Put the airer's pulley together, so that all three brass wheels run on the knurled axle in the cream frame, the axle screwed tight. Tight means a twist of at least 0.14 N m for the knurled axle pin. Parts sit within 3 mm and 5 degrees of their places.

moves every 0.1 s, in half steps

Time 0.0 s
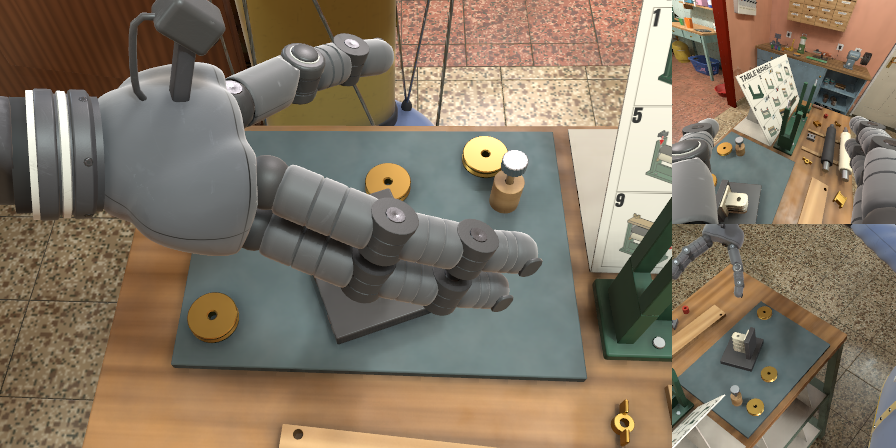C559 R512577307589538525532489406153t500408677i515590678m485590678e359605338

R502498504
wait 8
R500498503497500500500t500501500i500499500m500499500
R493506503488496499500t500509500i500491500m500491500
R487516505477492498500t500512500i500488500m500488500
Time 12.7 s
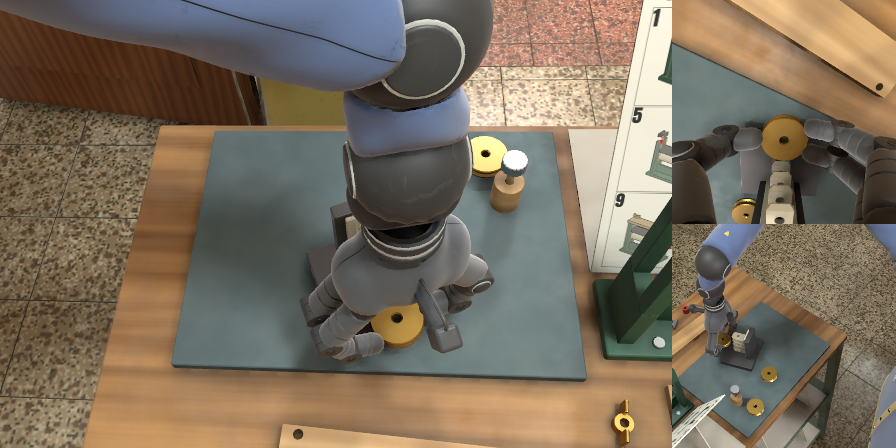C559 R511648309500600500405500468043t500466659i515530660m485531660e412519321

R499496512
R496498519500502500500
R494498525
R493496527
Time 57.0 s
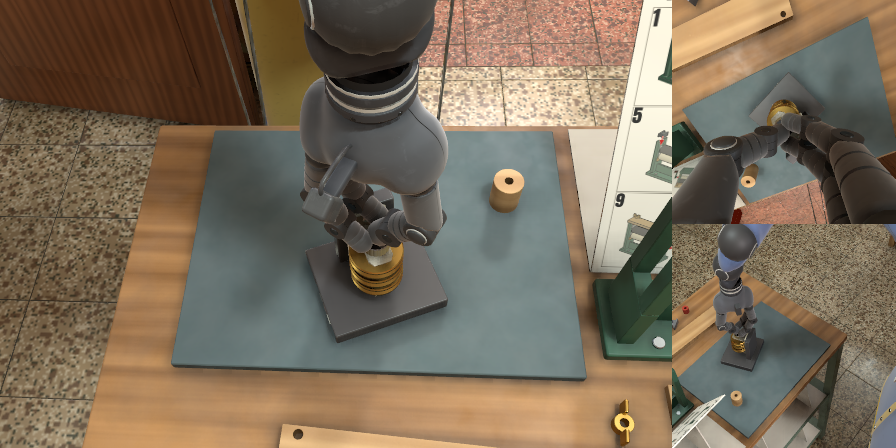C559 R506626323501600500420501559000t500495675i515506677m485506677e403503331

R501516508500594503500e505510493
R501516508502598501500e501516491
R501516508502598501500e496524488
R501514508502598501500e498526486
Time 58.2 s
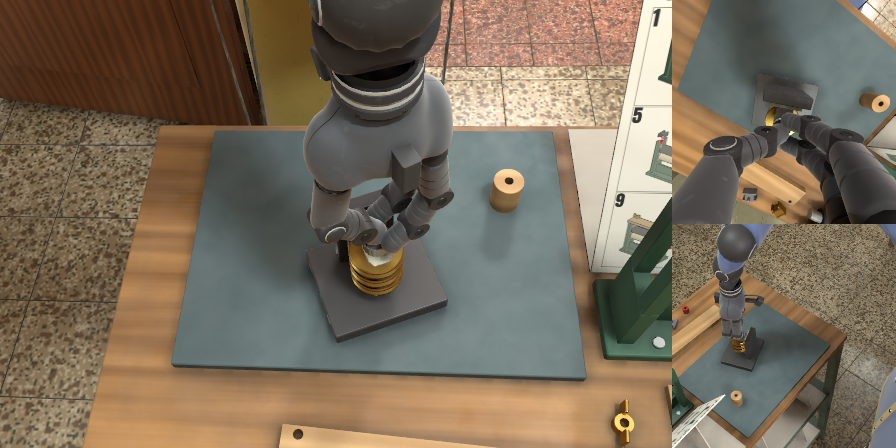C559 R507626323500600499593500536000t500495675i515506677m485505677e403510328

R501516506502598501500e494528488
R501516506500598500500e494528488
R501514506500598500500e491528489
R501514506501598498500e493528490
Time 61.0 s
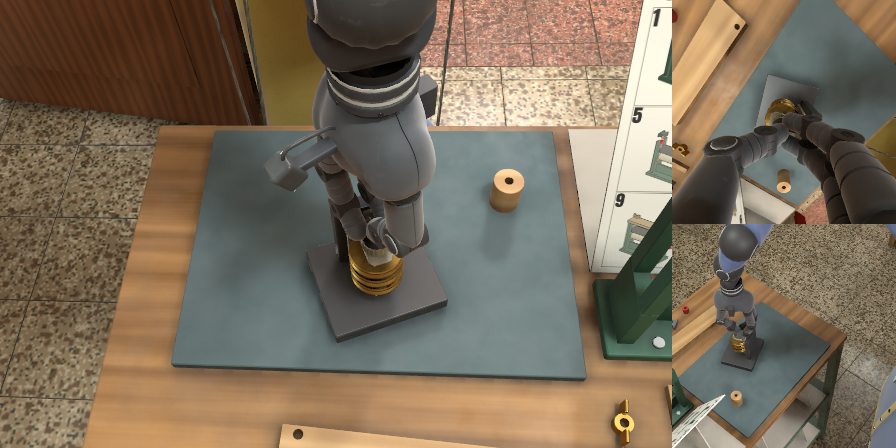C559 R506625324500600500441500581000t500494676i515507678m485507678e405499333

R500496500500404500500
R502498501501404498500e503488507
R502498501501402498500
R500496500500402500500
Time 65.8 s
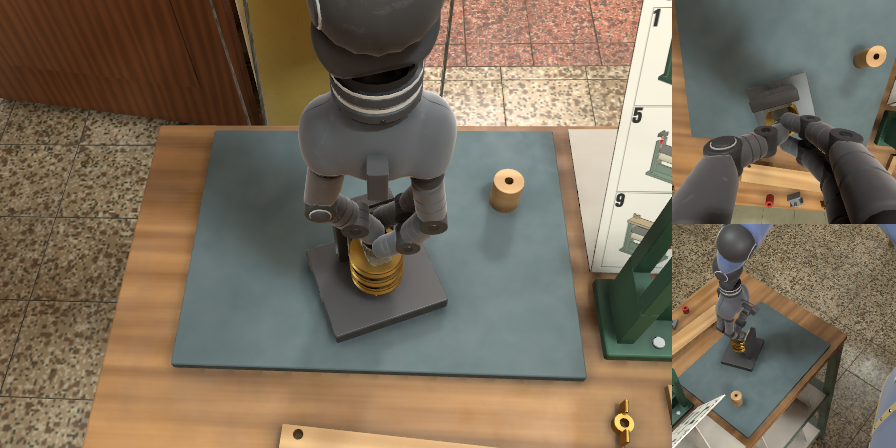C559 R507626323500600499599500490000t500495675i515505677m485505677e403510328

R502514504500600500500e492530487
R502514504500600500500e494530488
R502514504500598500500e493526490
R502514504500598500500e493526490
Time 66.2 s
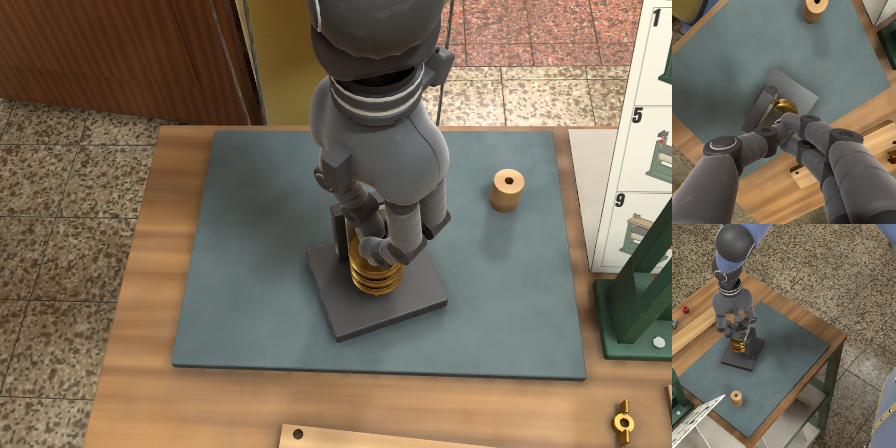C559 R507626322500600500574500433000t500495675i515505677m485505677e402513326

R502506504500570500500e490526490
R504496505
R504492505501478498500
R504494505501434498500m500496498
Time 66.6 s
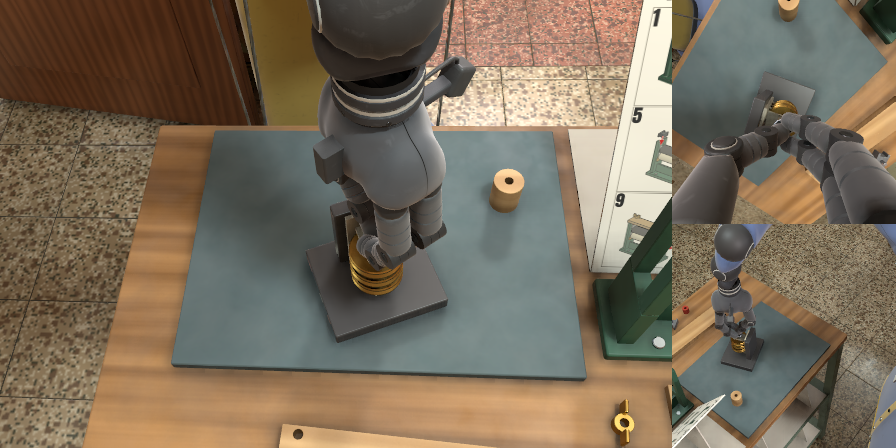C559 R507626322500600501562501422000t500495675i515506677m485506677e402515326

R501494506500410500500t500505497i500497498
R501496506498404499500
R502498504500404500500t500506497i500496498e496494502
R502498504500404500500t500507497i500495498m500495498
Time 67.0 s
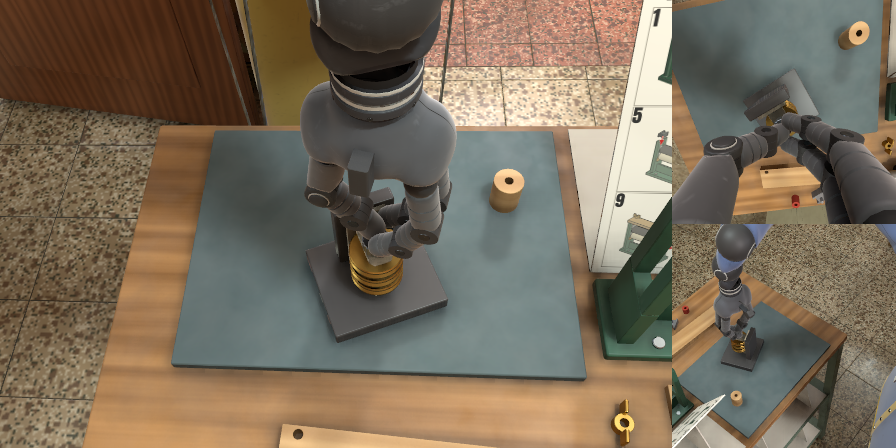C559 R507626323500600500598500481000t500495675i515506677m485506677e402514326

R502498504500402500500e501488506
R501500506500402500500t500505498i500496499m500496499
R501498506500402500500t500500501i500500501m500501500e499490504
R502498504503402500500
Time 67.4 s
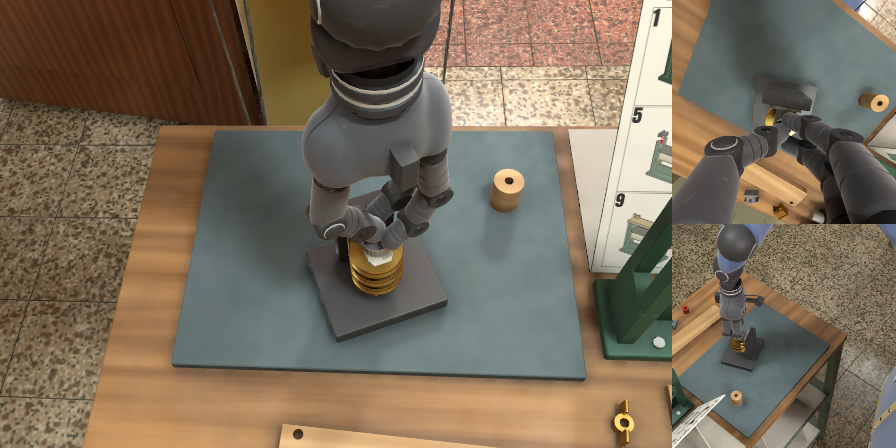C559 R507626323500600500586500550000t500495676i515507678m485507677e402511327

R500496503503404500500t500499500i500501500e498490506
R500498503500404500500
R499498504498402499500e500488507
R499498504500402500500t500501500i500499500m500499500
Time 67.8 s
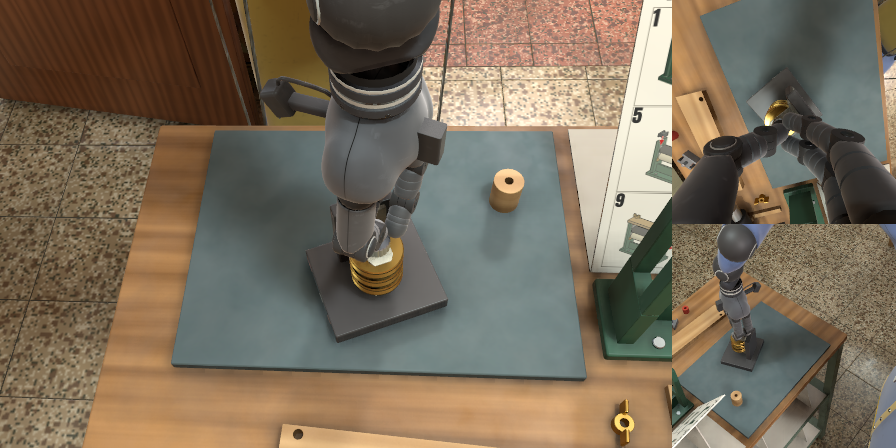C559 R507626324500600500532500595000t500494675i515507678m485507677e403508329

R499496502500402500500
R502498501501404498500e498492506
R500498503501402498500
R500498503500402500500t500500499
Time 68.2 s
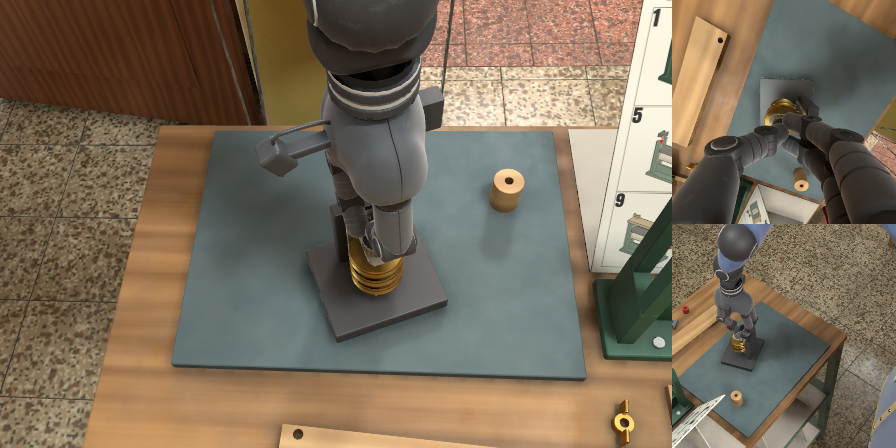C559 R506626324500600500461500592000t500494676i515507678m485507678e403506330

R499496502500404500500t500499500e500488507
R499498502500404500500t500501500
R499498502500402500500e500488507
R502498501501402498500t500501500
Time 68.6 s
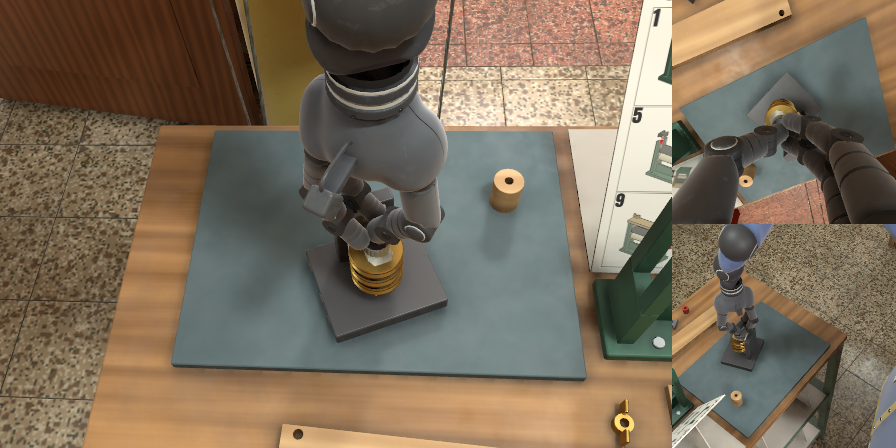C559 R506626323500600500410500543000t500494676i515507678m485507678e404503332

R502496501501404498500e500488507
R500498500500404500500i500500499
R502498501500404500500
R502498501500402500500e504490505
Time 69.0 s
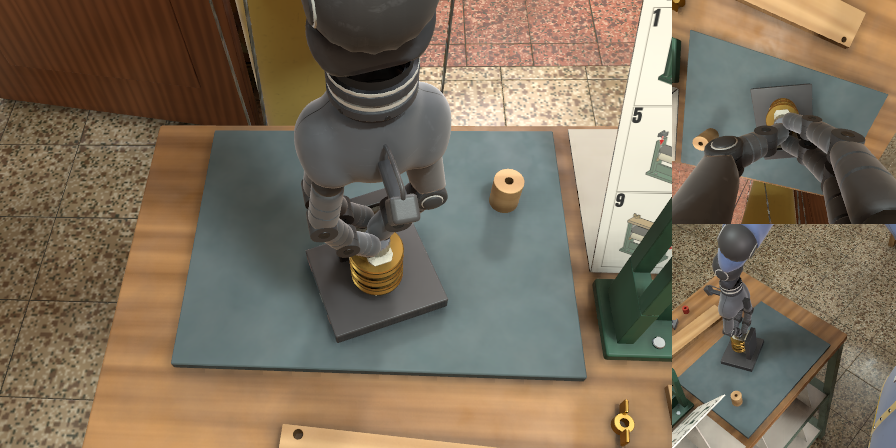C559 R506626323500600500404500473000t500494676i515507677m485507678e405500333

R502498501501404498500
R502496501501404498500i500499500e501486508
R503496500501404498500
R503496502500404500500
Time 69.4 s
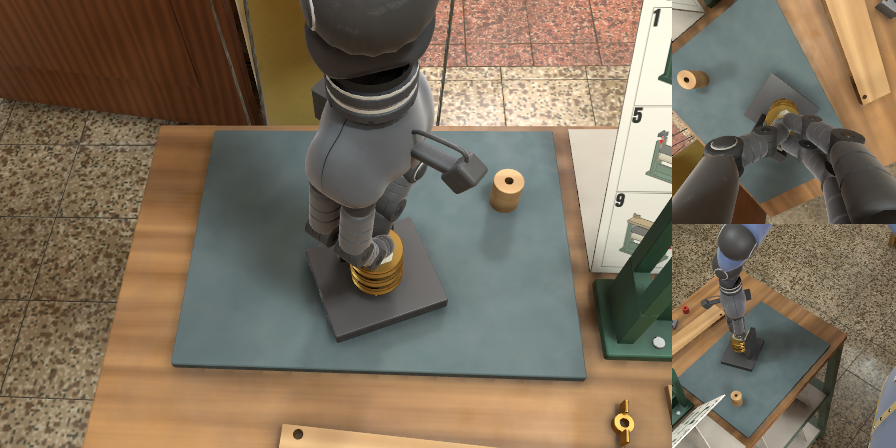C559 R506626323500600500445500417000t500494676i515507678m485507678e406496335

R505498503500402500500e507488507
R503498502500402500500
R502498501500424500500e503488507
R500498503501462498500
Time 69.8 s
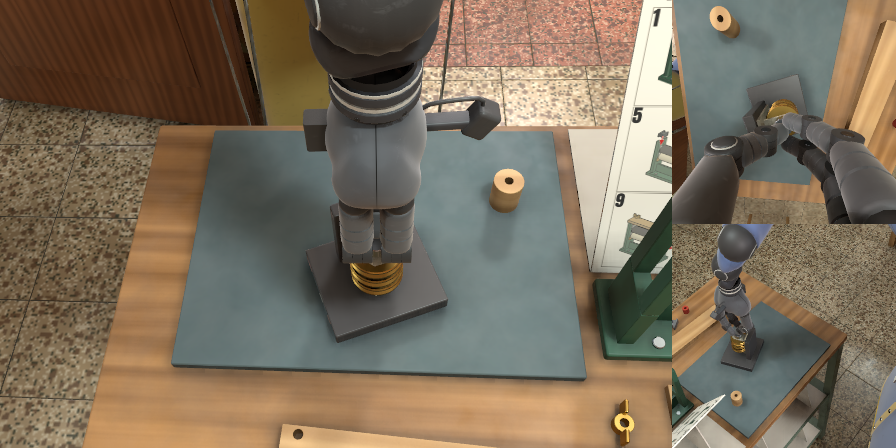C559 R507626322500600500502500400000t500494676i515507678m485507678e408493337

hold
R500498503
hold
hold
R502504504
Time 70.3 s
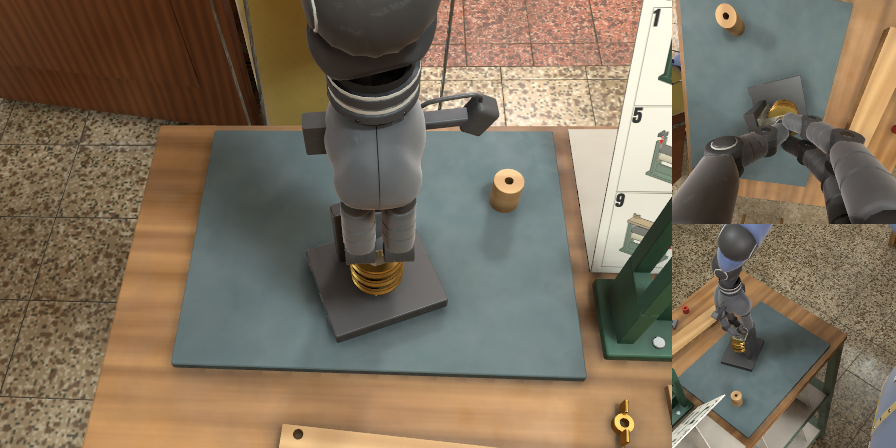C559 R507626323500600501504501400000t500494676i515507678m485507678e408493337

R500516503499502502500
R500516503499530502500
R499516502500568500500t500505498i500496498m500496498e496526485
R499516502500590500500t500507497i500494498m500494498e492526484
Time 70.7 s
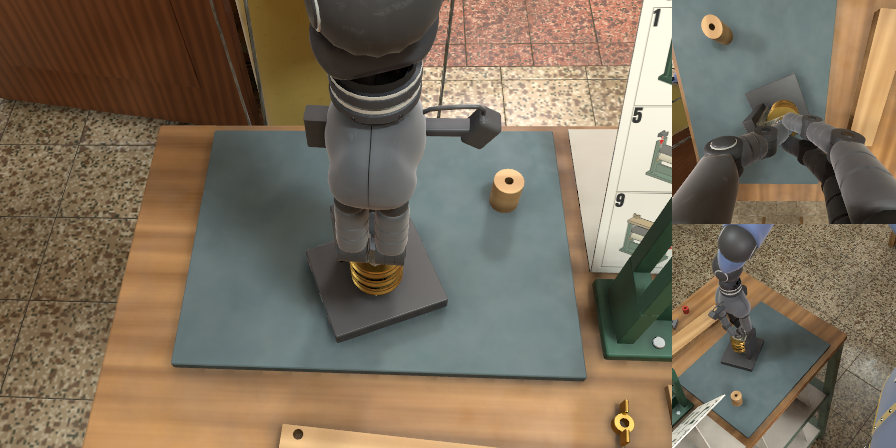C559 R507626323500600500481500402000t500494675i515507677m485507677e408494336

R498516503499598502500e492528484
R498516503499600502500m500494498e493528485
R498516503499600502500e493528485
R498516503499600502500e494528484
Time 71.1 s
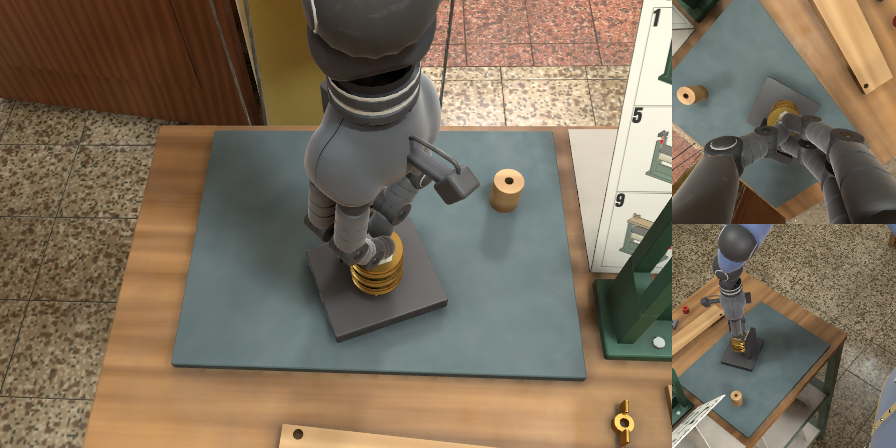C559 R507626323501600500421500439000t500495675i515506677m485506677e406498334

R497516505500598503500e494526484
R497516505500600503500i500495498e494526484
R497516508500600503500e496526485
R497516508499598502500e495526487
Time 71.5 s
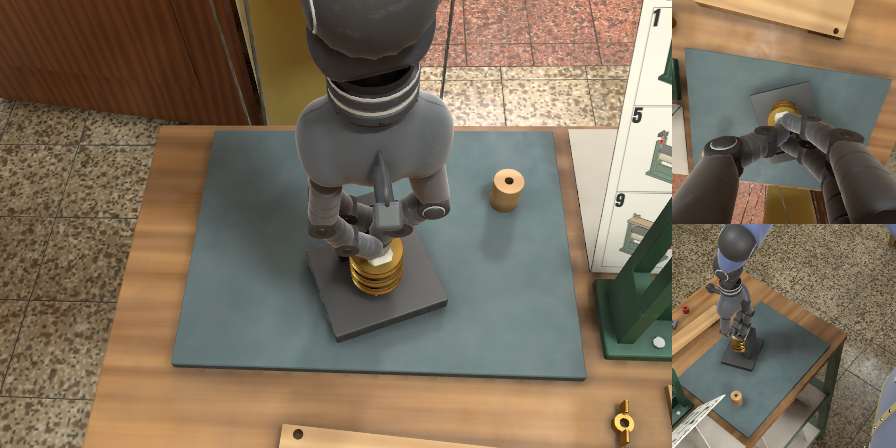C559 R507626323501600500400501506000t500495675i515506677m485506677e404501332

R497514508500600503500e498526486
R499514509500600503500e499526484
R500514507500600503500e499526484
R500514507502600501500e498526486
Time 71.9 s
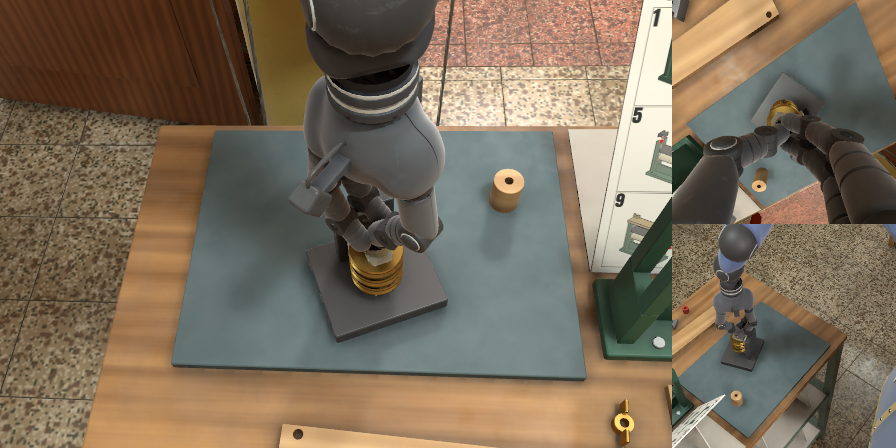C559 R506626323501600499429501571000t500495675i515506677m485506677e403504331

R500514507502598501500e498526486
R501514508500598503500e500526486
R501514508500598503500e502526487
R501514508502600501500e499526487
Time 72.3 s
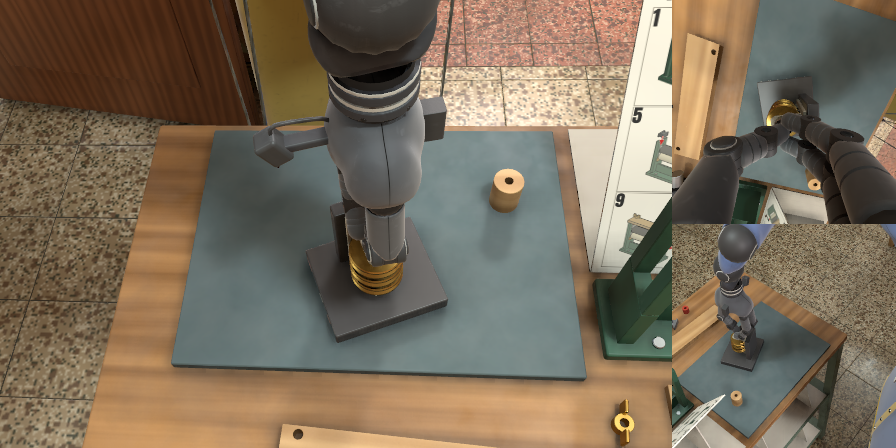C559 R507626323500600499494501600000t500495675i515506677m485506677e403507329

R501514506502598501500e498526486
R501514506502600501500e498526486
R501514506502600501500e496526488
R501514506502600501500e496526488
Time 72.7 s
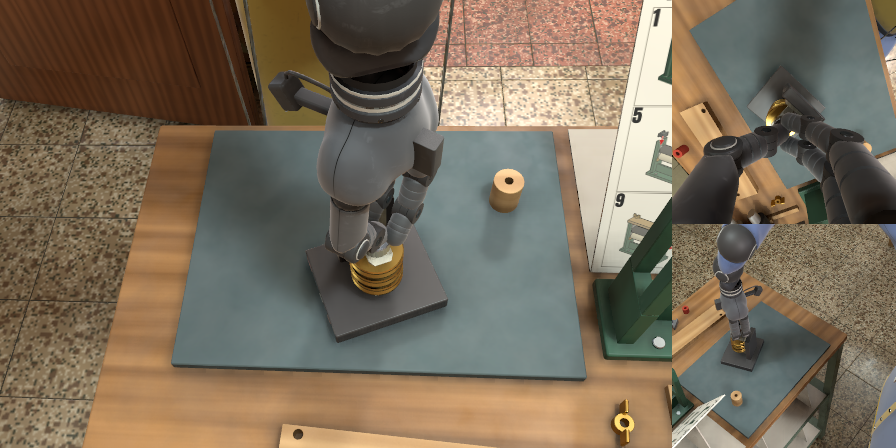C559 R507627323500600499562500579000t500495675i515506677m485506677e403510328

R501514506502598501500e496526488
R501514506502598501500e496526488
R503514507500598500500e494528488
R503514507500600500500e495528489
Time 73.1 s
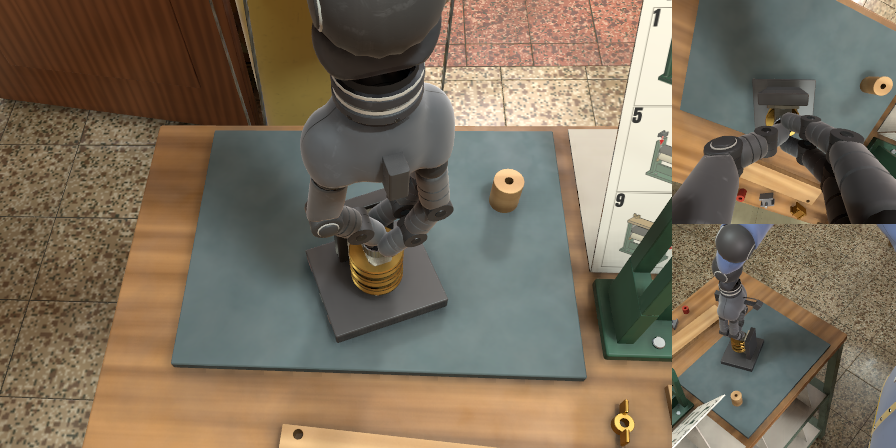C559 R507627323500600499598500519000t500495675i515506677m485506677e402513326

R501514506500598500500e495526489
R501514506502598501500e495526489
R502514504501600498500e491526491
R502514504500598500500e490526490
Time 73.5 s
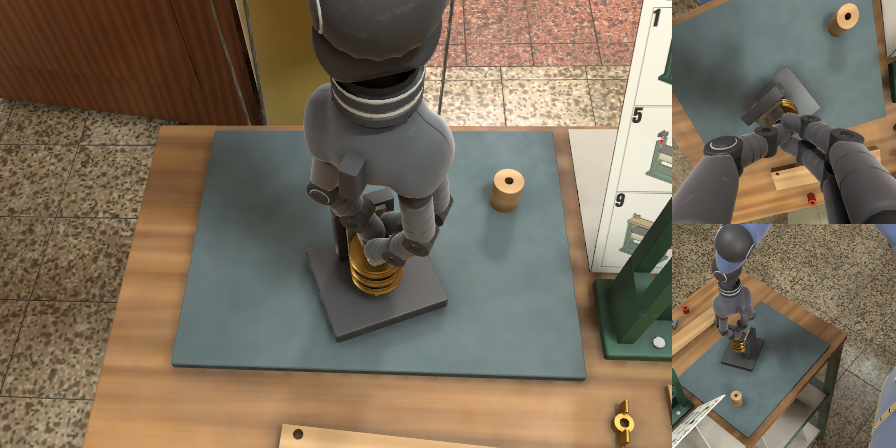C559 R507627322500600500586500449000t500495675i515506677m485506677e402515326

R501514506500598500500e493526490
R504508505500578500500e492516494
R504498505500538500500e495494504
R504492505500490500500e500468514
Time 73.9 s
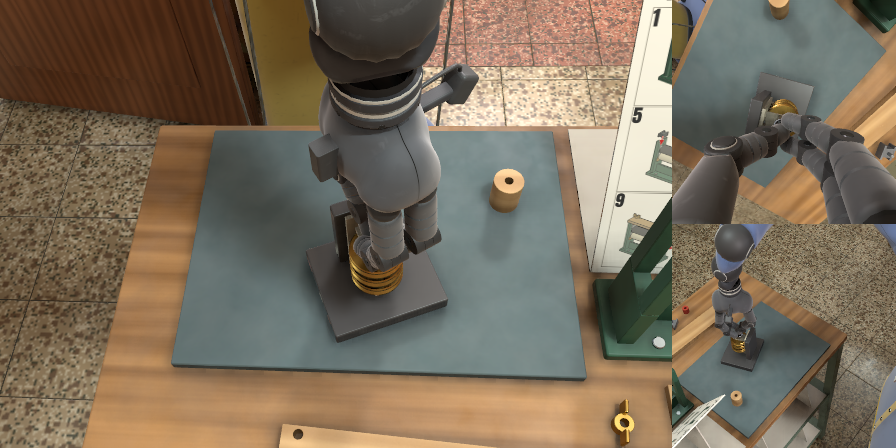C559 R507627322500600500549500413000t500495675i515506677m485506677e402516325

R504492505500446500500e501466516
R503494507501420498500m500495498e497478510
R501498506501408498500
R500498503500404500500e499492504
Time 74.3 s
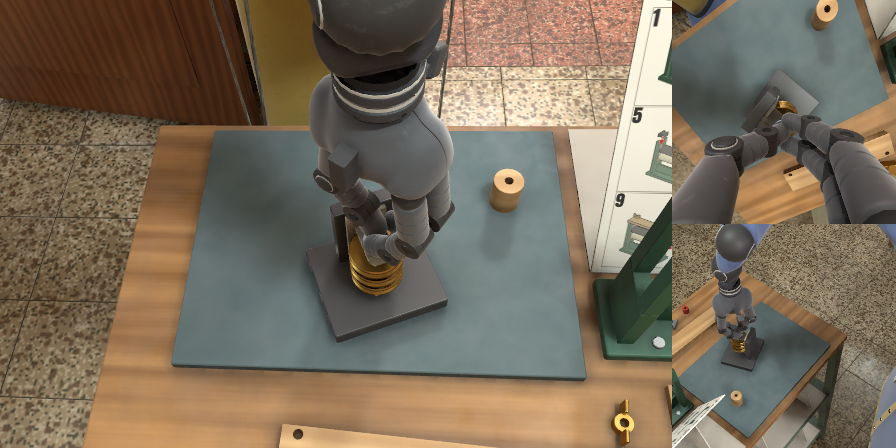C559 R507626323500600500585500448000t500495675i515506677m485506677e403510328

R500498503500404500500
R502498504501404498500e501490506
R502496504501402498500t500504498i500497499m500497499
R502496504500402500500t500499500i500501500m500501500e501488506
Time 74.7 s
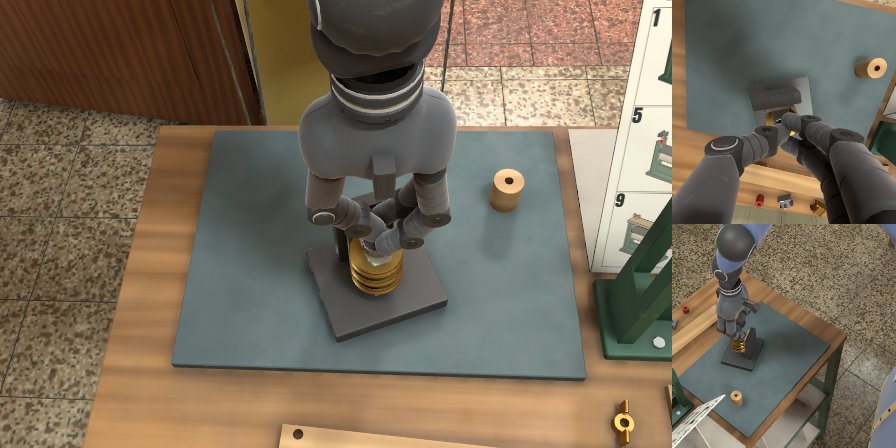C559 R507626323500600500598500517000t500495675i515506677m485506677e403507329

R501498506500404500500
R499498504500404500500i500499500m500499500e501490506
R500498503500402500500t500501500i500499500m500499500
R500498503500402500500e498488506
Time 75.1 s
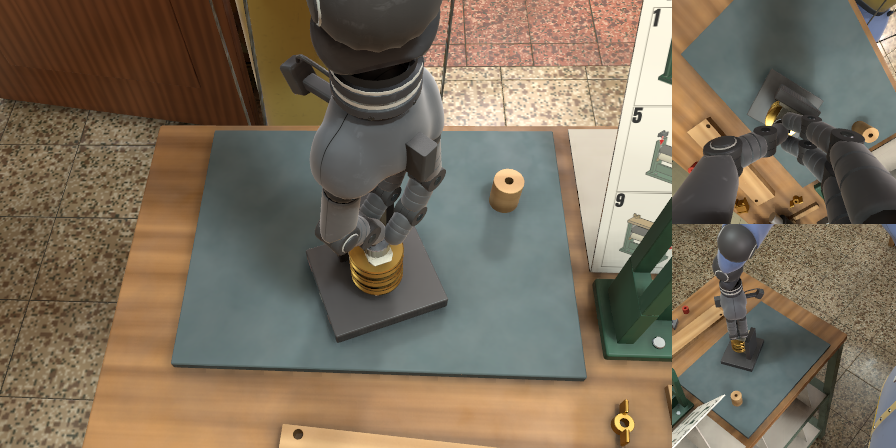C559 R507626323500600500563500578000t500494675i515507677m485507678e404504331

R500498503501404498500
R500498503501404498500
R500498503500404500500
R500498503500406500500
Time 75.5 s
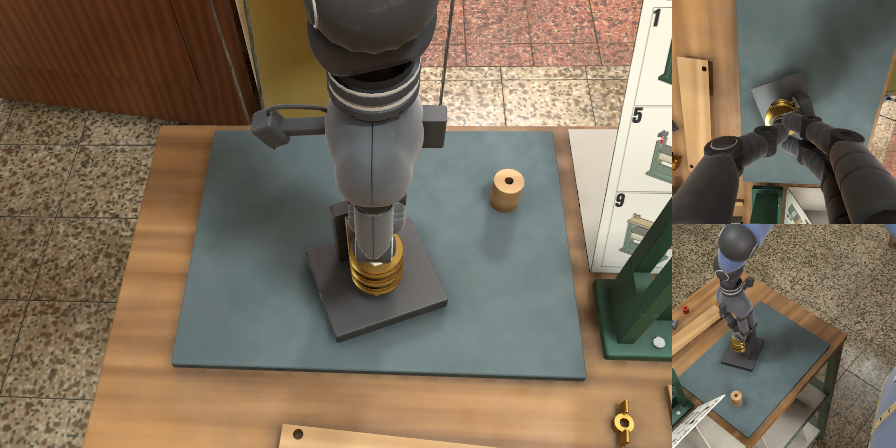C559 R507626323500600500497500600000t500494676i515507677m485507678e404503332

R500498503500406500500
R499498502500406500500
R499496502500402500500e500488507
R500496503500402500500
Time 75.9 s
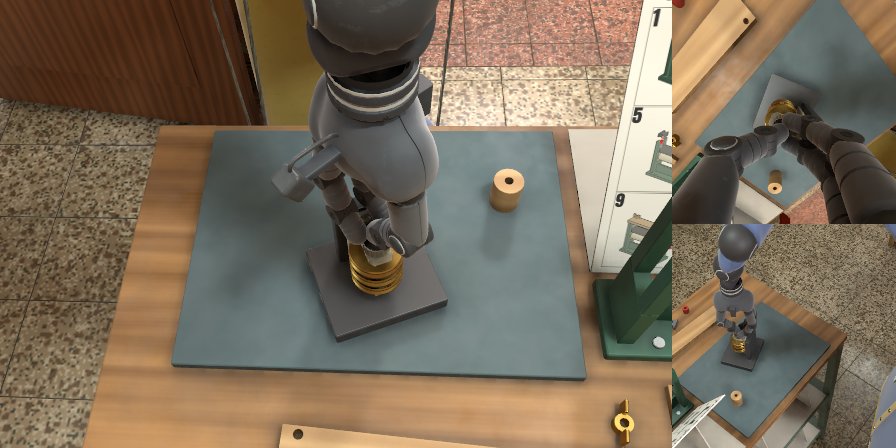C559 R506626323500600500432500573000t500494676i515507677m485507678e405501333

R502496501501404498500e501486508
R500500500501402498500
R500498500500402500500
R502498501500404500500e505488506
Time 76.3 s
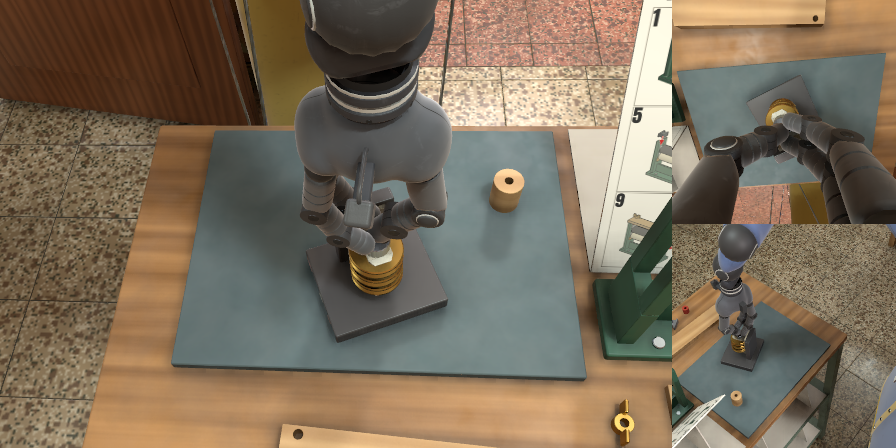C559 R506626323500600500401500511000t500494676i515507677m485507678e406498334

R502496501500402500500
R502496501501402498500e501488508
R502498501501404498500
R502498501500404500500e505486506
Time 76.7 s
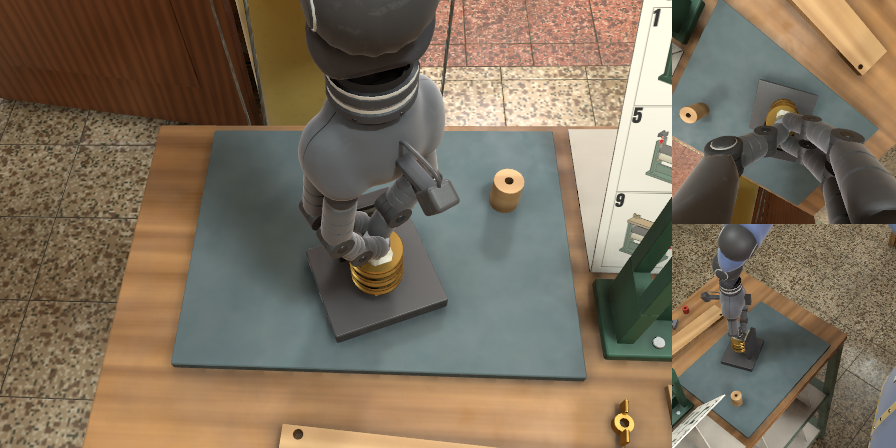C559 R506626323500600500418500442000t500494676i515507677m485507678e407494336

R503498502500404500500
R503496502501402498500e506486509
R502498501501402498500
R503496502500410500500
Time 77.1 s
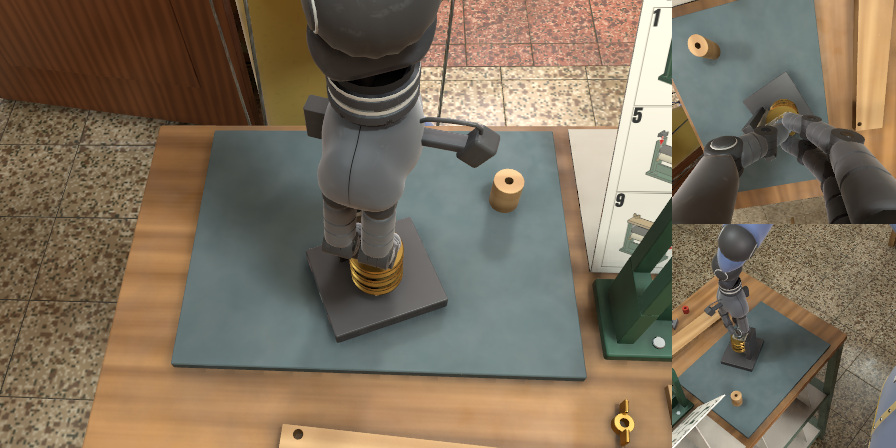C559 R506626323500600500476500403000t500494676i515507677m485507678e409490338

R502498504500442500500
hold
hold
hold
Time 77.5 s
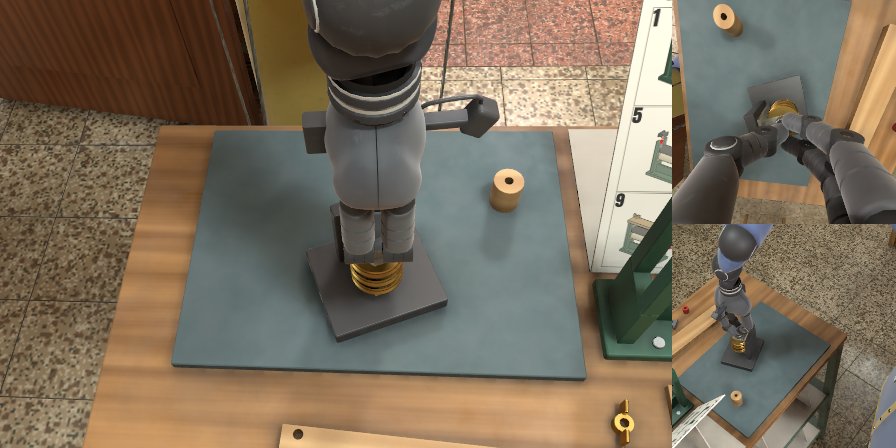C559 R506626323500600500502500400000t500494676i515507677m485507678e410490339

R502500501
R502508501
R500516503500506500500e506510492
R500516503500540500500t500502499i500498499m500498499e500514490
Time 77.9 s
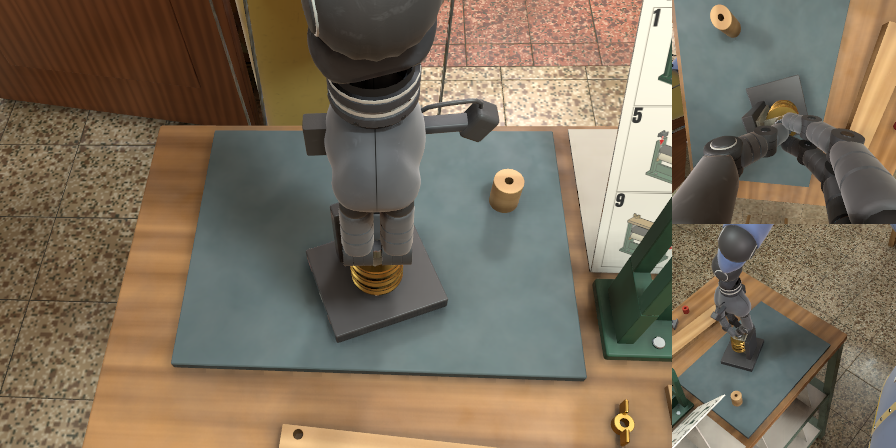C559 R506626322500600500497500400000t500494675i515507677m485507677e410490339

R500516503499576502500t500506497i500496498m500495498
R499516504499594502500t500507497i500494498m500494498
R499516504500598500500e490530483
R499514504500600500500e489528485
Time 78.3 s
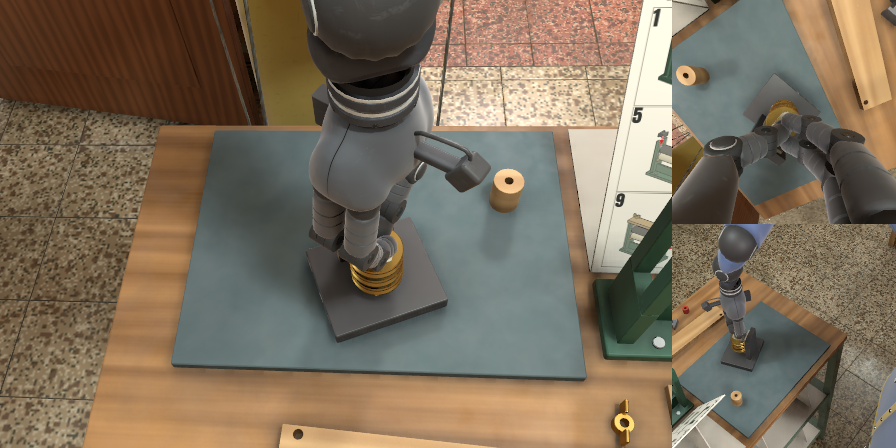C559 R506627323501600500435500424000t500495675i515506677m485506677e408493337

R499514504499600502500e490528483
R498514506499600502500e493528483
R498514506499598502500e492528484
R498514506502598501500e493528485
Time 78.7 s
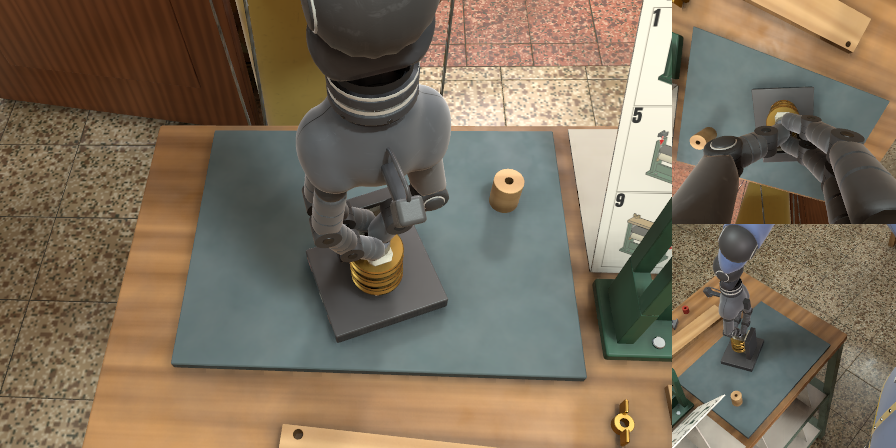C559 R506627323500600499401500486000t500495675i515506677m485506677e407496335

R500514507502600501500e494528484
R500514507499600502500e494526484
R500514507499600502500e494526484
R500514507502598501500e494528484
